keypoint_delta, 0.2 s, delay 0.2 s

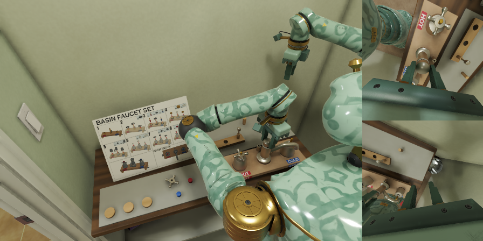R 389 535 771, 1 100 0, 65 -1 76, 32. L 260 663 531, 0 100 0, -37 0 93, 34. Base. Camera 1675, -7 70 71, 99 10 0

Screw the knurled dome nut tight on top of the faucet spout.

R500500500 L500499501513501488487501512 B500500500
